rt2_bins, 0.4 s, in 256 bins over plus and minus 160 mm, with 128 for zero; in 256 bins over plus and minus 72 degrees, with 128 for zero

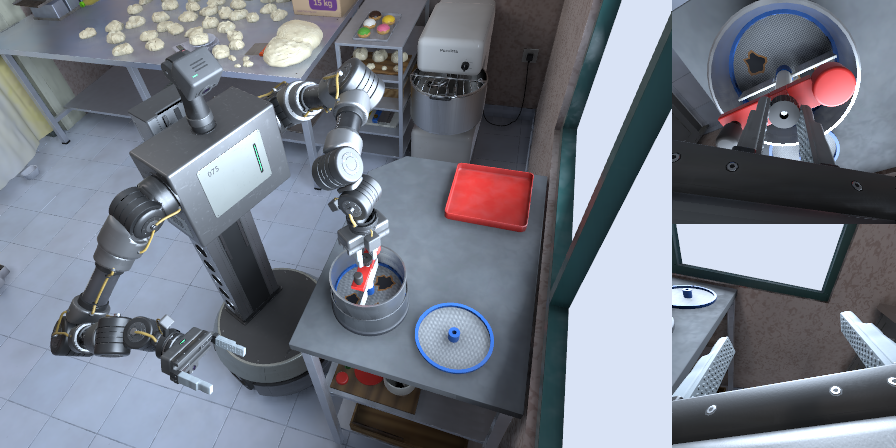R 478 -374 182, 95 29 -7, 30 -86 42, 110. L 549 24 196, -1 0 -100, 30 96 0, 28. Camera 1002 -468 1066, -50 45 -74, 76 64 -11

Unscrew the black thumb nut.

0 128 128 128 128 128 128 0 128 128 129 128 128 118 154
